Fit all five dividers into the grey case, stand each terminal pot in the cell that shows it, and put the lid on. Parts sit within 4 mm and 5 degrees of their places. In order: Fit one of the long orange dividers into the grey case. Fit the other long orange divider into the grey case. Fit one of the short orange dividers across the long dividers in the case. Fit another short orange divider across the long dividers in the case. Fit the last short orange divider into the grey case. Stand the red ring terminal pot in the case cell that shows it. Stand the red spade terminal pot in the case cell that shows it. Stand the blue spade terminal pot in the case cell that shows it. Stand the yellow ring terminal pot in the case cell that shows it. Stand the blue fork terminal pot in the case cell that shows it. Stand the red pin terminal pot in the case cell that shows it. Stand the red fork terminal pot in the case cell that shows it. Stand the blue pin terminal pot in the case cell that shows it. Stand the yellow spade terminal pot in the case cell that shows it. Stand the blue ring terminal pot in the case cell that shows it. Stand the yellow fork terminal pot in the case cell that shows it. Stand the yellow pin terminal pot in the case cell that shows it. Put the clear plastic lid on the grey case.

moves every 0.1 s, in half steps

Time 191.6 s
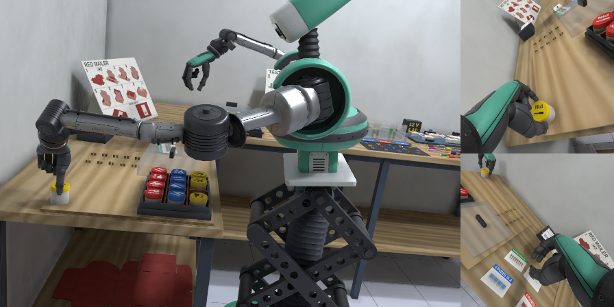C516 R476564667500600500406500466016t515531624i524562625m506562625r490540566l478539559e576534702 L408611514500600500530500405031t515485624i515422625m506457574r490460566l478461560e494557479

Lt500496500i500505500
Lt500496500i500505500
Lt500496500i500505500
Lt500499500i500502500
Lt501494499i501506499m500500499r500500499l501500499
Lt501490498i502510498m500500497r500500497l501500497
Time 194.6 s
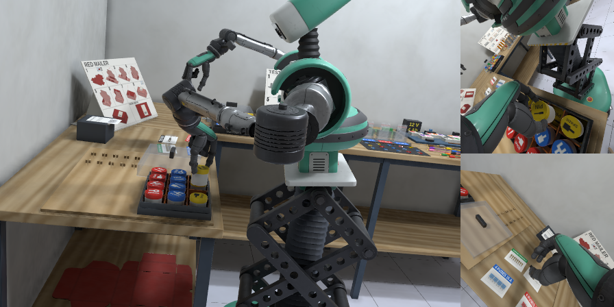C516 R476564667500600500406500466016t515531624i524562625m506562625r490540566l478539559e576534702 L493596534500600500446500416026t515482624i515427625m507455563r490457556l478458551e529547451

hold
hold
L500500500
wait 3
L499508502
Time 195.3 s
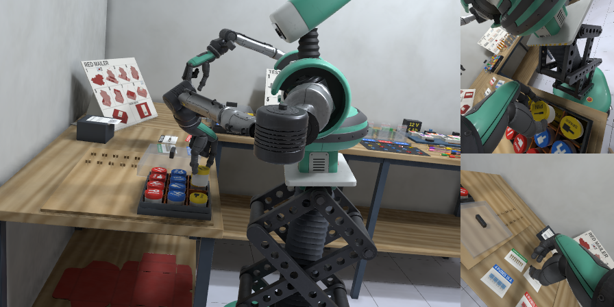C516 R476564667499600500406500466016t515531624i524562625m506562625r490540566l478539559e576534702 L493596534500600500445500416026t515482624i515427625m507455563r490457556l478458551e529547451

L499520502
L500536500
L500544500
L500544500
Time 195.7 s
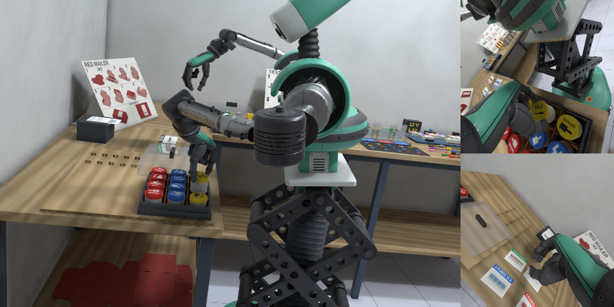C516 R476564667499600500406500466016t515531624i524562625m506562625r490540566l478539559e576534702 L493602534500600500445500416026t515482624i515427625m507455563r490457556l478458551e528548451

L500540500
L500530500
L500522500
hold
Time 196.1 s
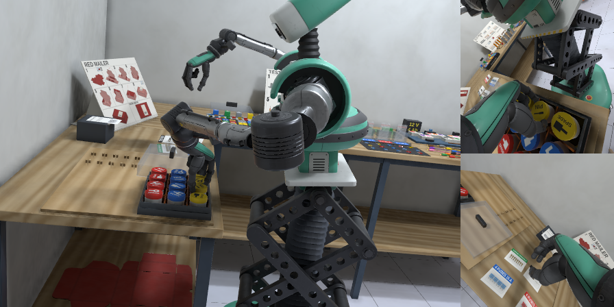C516 R476564667499600500406500466016t515531624i524562625m506562625r490540566l478539559e576534702 L493609534500600500445500416026t515482624i515427625m507455563r490457556l478458551e528550451

hold
hold
hold
R497504482500502500500t500497500i500503500m500503500 L500500500t501491499i501509499
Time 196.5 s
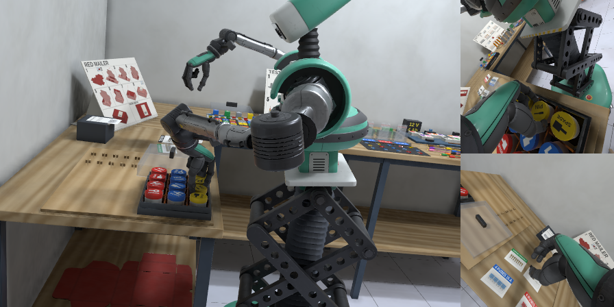C516 R476564667499600500406500467016t515531624i524562625m506562625r490540566l478539559e576534702 L493610534500600500445500416026t515482624i515427625m507455563r490457556l478458551e528550451

R495508459500506500500t500491500i500509500m500509500 Lt500497500i500503500
R490516430500510500500t500491500i500509500m500509500 Lt500501500i500499500
R487522409500512500500 Lt500501500i500499500
R486528396500514500500m500503500 Lt500502500i500498500
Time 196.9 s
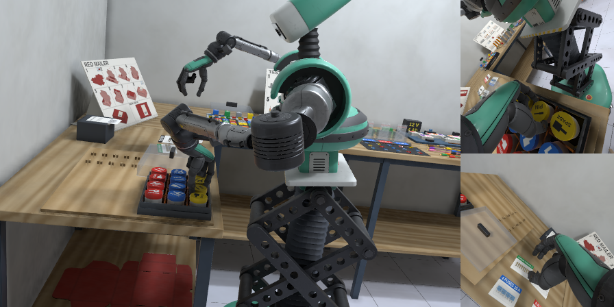C516 R474568652500600501404500473034t514522624i524572625m506572625r490540566l478539559e569536703 L493610534500600500445500416029t515483624i515425626m507455563r490457556l478458551e528550451

R485532393500514500500i500501500 Lt500502500i500498500
R484534395498514499500 Lt500505500i500494500m500501502r500501501l500501501
R486540396498514499500 L500496500i500494500m500501505r500501502
R487544399500516500500 L500482500m500502507r500502506l501502505
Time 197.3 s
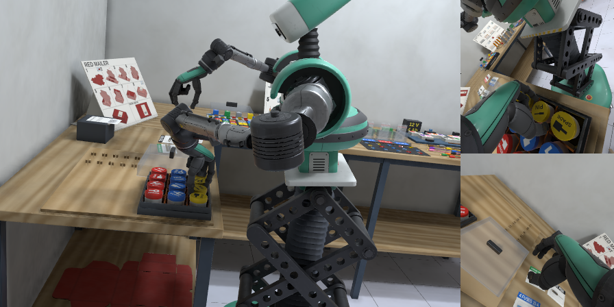C516 R470576630500600500401500484036t514522624i524572625m506573625r490540566l478539559e548544702 L493609534500600500445500416036t515488624i515419626m507456566r490458557l478459552e528550451

R487550401500516500500e392542464 L500462500500498500500m500501507r500501504l501501503
R487556406499514502500 L501442498500490500500m500500506l501502504
R490562413499514502500 L500428496500480500500r500502503l501501503
R492568428500514500500 L493422488500472500500r500502504
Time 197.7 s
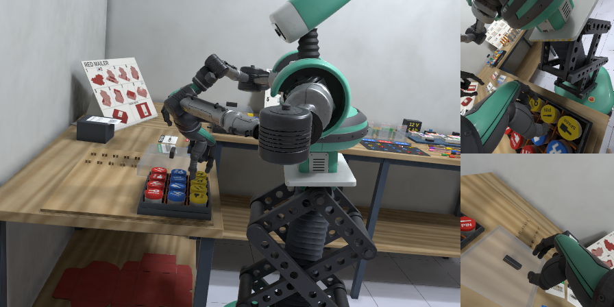C516 R468588611500600500400500494036t514522624i524572625m506573625r490540566l478539559e527553692 L493597534500600500454500411037t515489624i515418626m507456573r490460562l479461557e531547450

R494570446500512500500 L487422482500466500500m500500501l500500502
R496556469500508500500 L478426474500462500500
R500536486500504500500 L474432467501462498500r500499501l500500501
R500518496 L469438459501462498500l500500501
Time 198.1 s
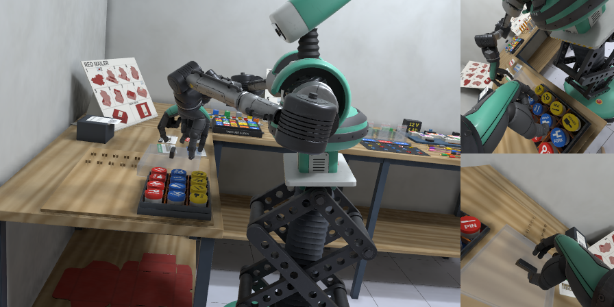C516 R467598605500600500400500500036t514522624i524572625m506573625r490540566l478539559e520560686 L488582528500600500479500402037t515489624i515418626m507457574r491460565l479461559e539540448

R501510498500502500500 L465444454500462500500r500499501
R500504500 L461450449500464500500
L457454444500464500500
L454460442498462499500
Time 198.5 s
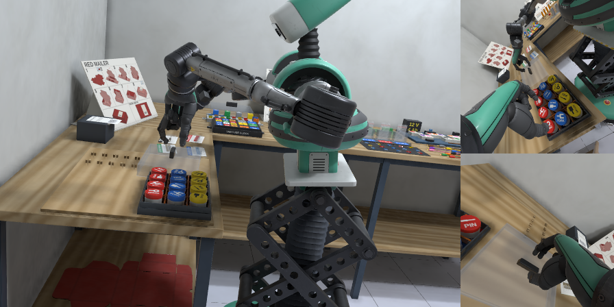C516 R467599605500600500400500500036t514522624i524572625m506573625r490540566l478539559e520561685 L479571517500600500506500400037t515489624i515418626m507457574r491460566l479461559e546536447

L454466442498462499500e514500497
L455470440500462500500
L452474438500462500500
L452478438500462500500
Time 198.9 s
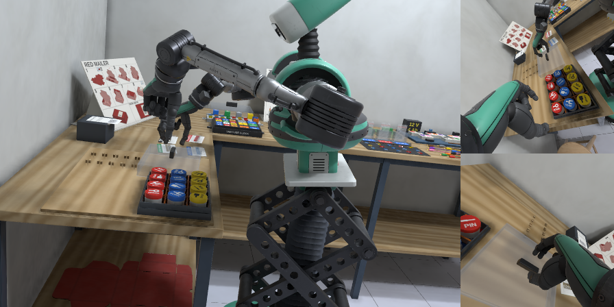C516 R467599605500600500400500500036t514522624i524572625m506573625r490540566l478539559e520561685 L469565504501600501534500406037t515489624i515418626m507457574r491460566l479461559e548535447

L452480438499464502500
L451482435499464502500
L451486435500462500500
L450490437500462500500
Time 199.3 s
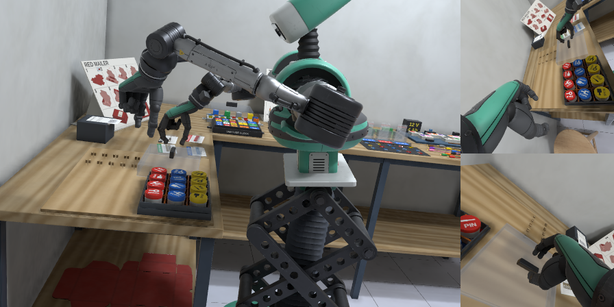C516 R467599605500600500400500500036t514522624i524572625m506573625r490540566l478539559e520561685 L459562491501600501558500419037t515489624i515418626m507457574r491460566l479461559e548535447

L448492436499462502500
L448496436499462502500
L450498437499464502500
R500500500 L454502442500466500500
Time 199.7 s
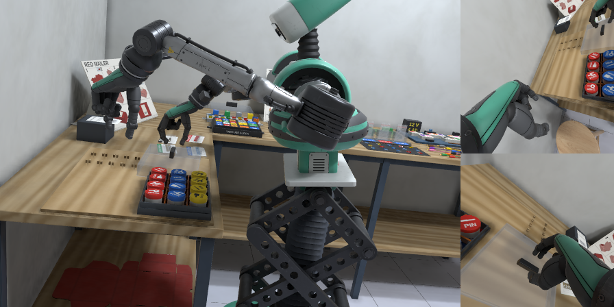C516 R467599605500600500400500500036t514522624i524572625m506573625r490540566l478539559e520561685 L448562477500600501577500437037t515489624i515418626m507457574r491460566l479461559e545536447

L460506448500470500500
L473510464499478502500
L485508479497486501500
L492506490497492501500
